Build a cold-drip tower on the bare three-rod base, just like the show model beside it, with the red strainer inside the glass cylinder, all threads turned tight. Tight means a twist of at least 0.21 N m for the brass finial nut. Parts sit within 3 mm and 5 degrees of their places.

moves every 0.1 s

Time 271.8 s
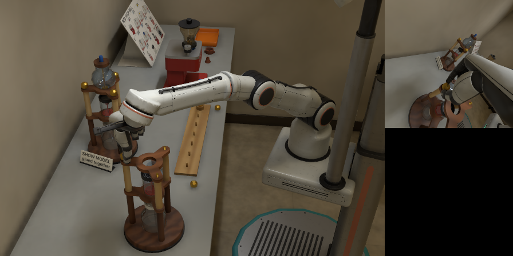C536 R448730535498600504460496591015t522540677i522589678m510563599r486559588l470557580e548691565

Rt488501500i511499500
Rt482506500i516494500
Rt484510500i514491500
Rt493510499i507491499
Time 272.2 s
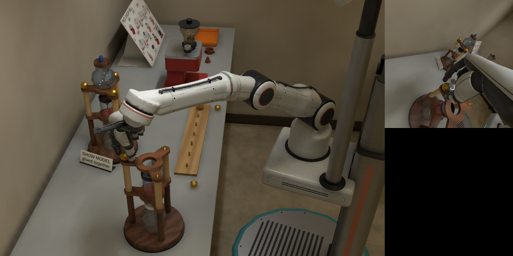C536 R448730535498600504460496591008t504545677i539585678m510563599r486559588l470557580e548691565

Rt503510499i499491498
Rt508511499i494489497
Rt510507500i494492498
R501499501t510506500i495493498
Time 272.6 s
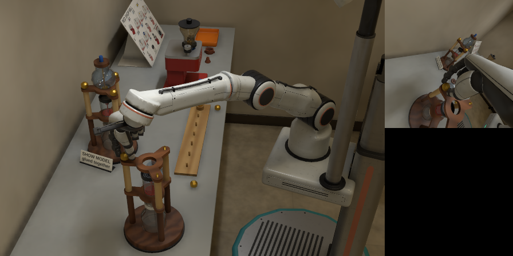C536 R448730535498600504460496591000t505551677i538578678m510563599r486559588l470557580e548691565

Rt510506499i495494497
Rt511506499i494494497
Rt513506498i493494497
Rt514507498i493494497
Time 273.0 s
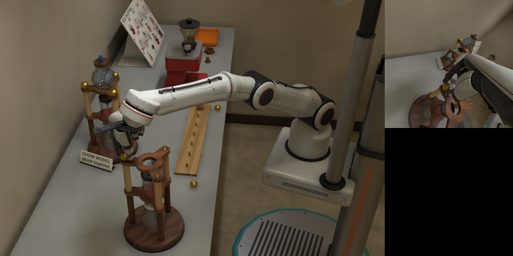C536 R448730535498600504460496591004t508547677i533582678m510563599r486559588l470557580e548692565

Rt514508497i493493497
Rt514510497i494491497
Rt513512497i496490497
Rt507501500i497501500
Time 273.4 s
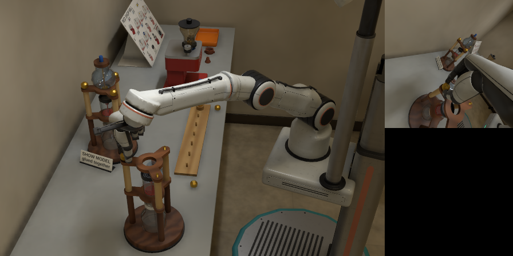C536 R448730535498600504460496591011t519543677i523586679m510563599r486559588l470557580e548691565

Rt505498500i499503500
Rt503496499i499504499
Rt500497499i501503499
Rt491500500i508501500
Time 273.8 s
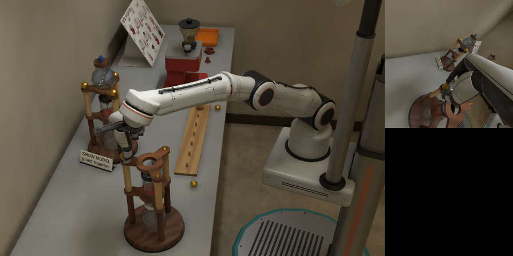C536 R448730535498600504460496591016t522539676i522590678m510563599r486559588l470557580e548692564

Rt484505500i515496500
Rt482509500i516492500
Rt489510500i510491500
Rt499510500i502491499
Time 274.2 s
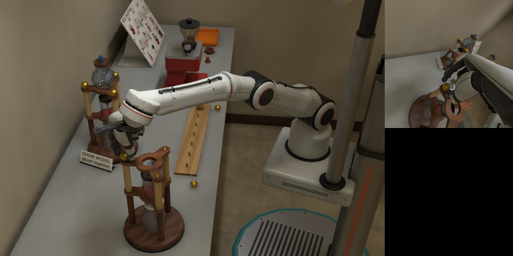C536 R448730535498600504460496591005t503547677i540583678m510563599r486559588l470557580e548692565

Rt507511499i496490498
Rt509511499i493489497
Rt510506499i495493498
Rt510506499i495494497
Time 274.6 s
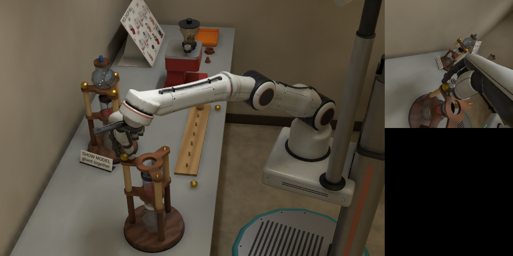C536 R448730535498600504460496591000t505551677i537578678m510563599r486559588l470557580e548692564

Rt511506499i495494497
Rt512506498i494495497
Rt513507498i493494497
Rt514508497i493493496
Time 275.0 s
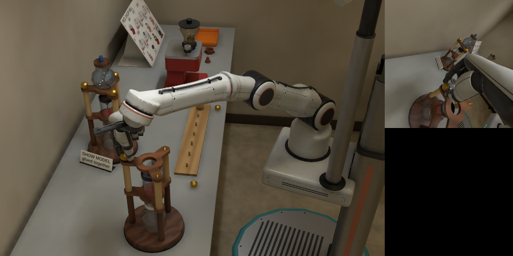C536 R448730535498600504460496591006t511546677i532582678m510563599r486559588l470557580e548692565

Rt513510497i493492497
Rt512511497i494491497
Rt510512497
Rt505499500i498502500
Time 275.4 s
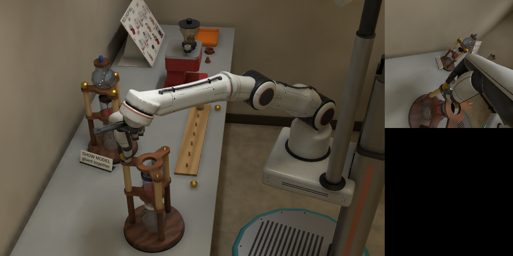C536 R448730535498600504460496591010t520543677i522586678m510563599r486559588l470557580e548691565

Rt503496500i499505500
Rt501496500
Rt494498500i505503500
R502500501t486502500i512498500
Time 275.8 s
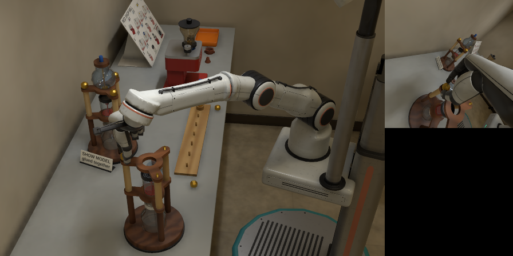C536 R448730535498600504460496591016t521539677i523590678m510563599r486559588l470557580e548692565

Rt482507500i517493500
Rt486510499i514491499
Rt495510499i505491499
Rt504510499i497491498
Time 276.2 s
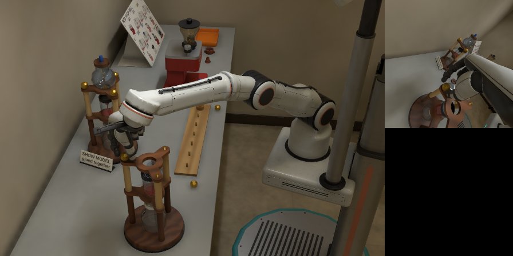C536 R448730535498600504460496591002t502549677i541581678m510563599r486559588l470557580e548691565

Rt509511499i494489498
Rt510507500i495493498
Rt510506500
Rt511506499i495494497
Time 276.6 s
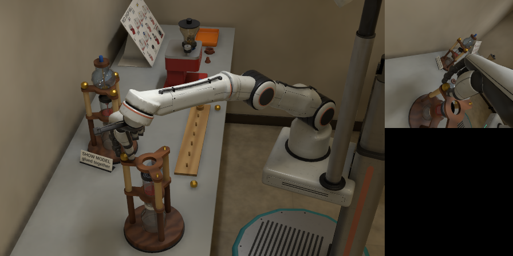C536 R448730535498600504460496591000t505550677i537579678m510563599r486559588l470557580e548691565

Rt512506498i494494497
Rt513506498i493494497
Rt514507498i492494497
Rt514509497i492493496
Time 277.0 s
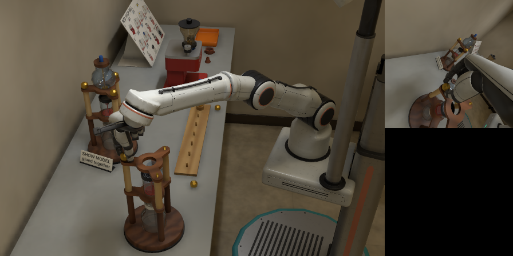C536 R448730535498600504460496591007t511545677i530584678m510563599r486559588l470557580e548691565

Rt514511497i494491497
Rt512512497i497490497
Rt506500500i498500500
Rt503498500i499503500
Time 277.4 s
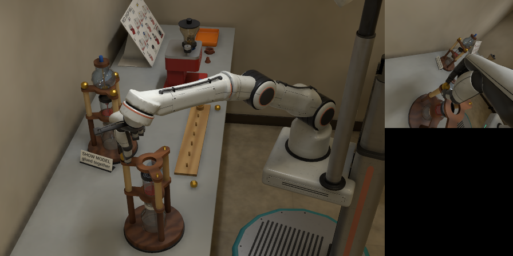C536 R448730535498600504460496591011t521543677i522587679m510563599r486559588l470557580e548691565

Rt502496499i499504499
Rt498498499i502503499
Rt490500500i510500500
Rt483505500i516495500
